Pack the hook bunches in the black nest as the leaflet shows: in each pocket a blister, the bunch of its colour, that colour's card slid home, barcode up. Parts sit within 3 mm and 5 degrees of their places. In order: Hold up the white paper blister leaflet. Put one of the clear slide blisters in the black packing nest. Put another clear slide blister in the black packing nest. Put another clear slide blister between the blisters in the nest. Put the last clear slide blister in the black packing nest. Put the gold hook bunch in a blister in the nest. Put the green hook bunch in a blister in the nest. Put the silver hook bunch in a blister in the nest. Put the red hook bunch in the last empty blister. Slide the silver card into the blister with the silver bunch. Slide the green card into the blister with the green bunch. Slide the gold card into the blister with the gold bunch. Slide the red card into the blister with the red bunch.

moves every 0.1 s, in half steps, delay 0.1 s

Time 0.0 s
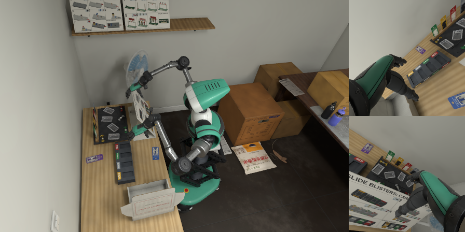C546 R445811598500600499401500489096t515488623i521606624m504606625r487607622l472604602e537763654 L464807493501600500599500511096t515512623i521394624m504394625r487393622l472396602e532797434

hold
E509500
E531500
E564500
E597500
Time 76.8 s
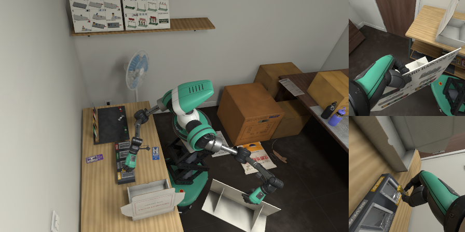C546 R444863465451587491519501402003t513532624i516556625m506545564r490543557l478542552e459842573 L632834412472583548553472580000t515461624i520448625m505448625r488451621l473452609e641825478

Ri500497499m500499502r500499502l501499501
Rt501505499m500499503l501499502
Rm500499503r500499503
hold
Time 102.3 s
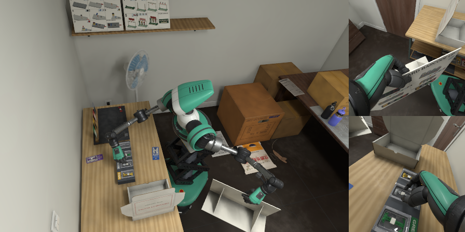C546 R439868487534594508523500403007t515531625i516563626m507543572r490540564l478539558e458841577 L632834412472583548553472580000t515460624i521448626m504448625r487450621l472452608e641825478

R485494621506526510500t500498500i499502500r500500501l500500501 Lt502474488l501501500
R485498625508528510500t500494500i499506500
R485498623508530510500t500495500
R483500623508532510500
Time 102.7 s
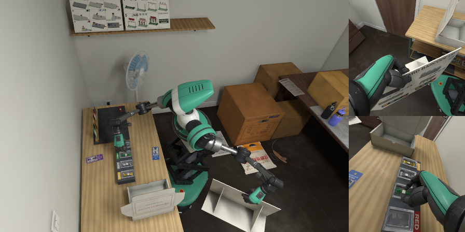C546 R435865514527596505501505400010t515529625i515565626m507544574r490540566l479539559e459844604 L632833412472583548553472580000t515460624i521448626m504448625r487450621l473452609e641825478

R483500625507532512500
R483500625507532512500
R485500623507532512500
R485500613506530510500
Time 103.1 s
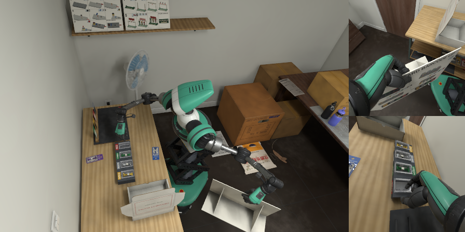C546 R431865538520598504479508402015t515526625i515568626m507544574r490540566l479539560e468838631 L632834412472583548553472580000t515460624i521448626m504448625r487450621l473452609e641825478

R488500602506528510500
R490500588506524508500e543348572
R491498568506518506500e526316539
R492498556506514506500e522336509
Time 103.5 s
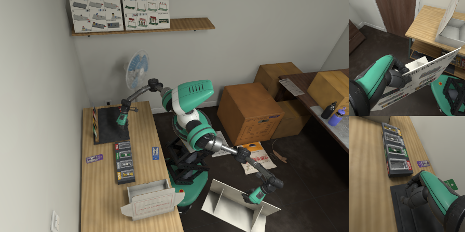C546 R427865563512599505455509411015t515526625i515568626m507544574r490540566l479539560e480814652 L632833412472583548553472580000t515460624i521448626m504448625r487450621l473452609e641825478

R490498556504516506500
R490500560504518506500
R485500583504522510500
R479502609505528512500
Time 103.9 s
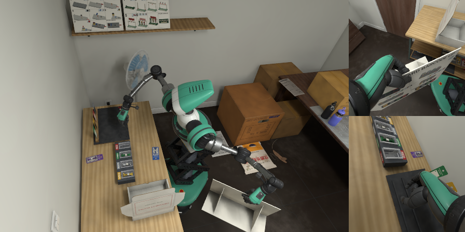C546 R425865574509599506446510417015t515526625i515568626m507544574r490540566l479539560e485786652 L632834412472583548553472580000t515460624i521448626m504448625r487450621l473452609e641825478

R477500621507532512500
R473502621507532512500
R467504619507532512500
R461506616507532512500e514474491
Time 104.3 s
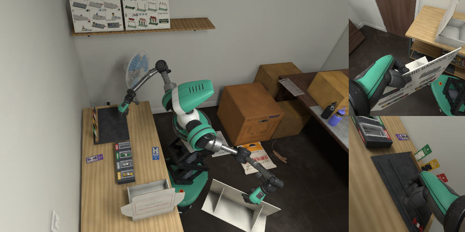C546 R419866600500600510426507433015t515526625i515568626m507544574r490540566l479539560e496773652 L632834412472583548553472580000t515460624i521448626m504448625r487450621l473452609e641825478

R455510612507530512500e500484490
R450512606508526510500e488500494
R452516592506522508500
R459520578506518508500
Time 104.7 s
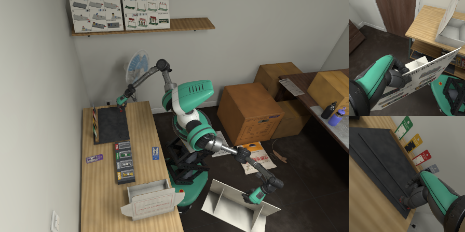C546 R409867625494599515413502451015t515526625i515568626m507544574r490540566l479539560e497771651 L632834412472583548553472580000t515460624i521448626m504448625r487450621l473452609e641825478

R470526557504512506500
R481528533502506504500
R491518516502504502500
hold
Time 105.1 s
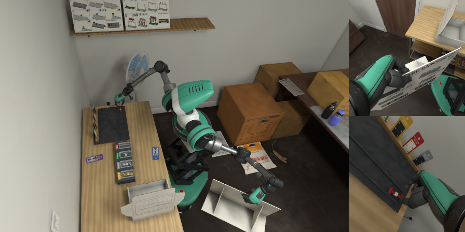C546 R402873638492598517408499460015t515526625i515568626m507544574r490540566l479539560e494775652 L632833412472583548553472580000t515460624i521448626m504448625r487450621l473452609e641825478

R498500500
hold
hold
hold
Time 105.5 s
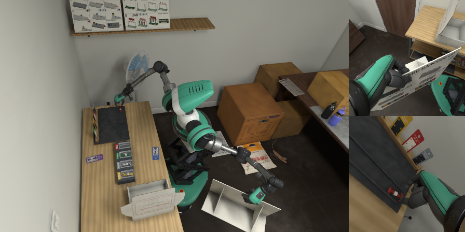C546 R402874638492598518408499461015t515526625i515568626m507544574r490540566l479539560e492775651 L632834412472583548553472580000t515460624i521448626m504448625r487450621l473452609e641825478

R500516502498498498500
R500532502496498498500
R500540500
R500536502
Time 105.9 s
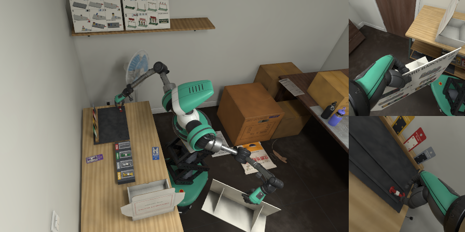C546 R402877638493598516408500460015t515526625i515568626m507544574r490540566l479539560e492778653 L632834412472583548553472580000t515460624i521448626m504448625r487450621l473452609e641825478

R500530500
R500524500
R500516500
R500518502500500498500t501505500i500496500
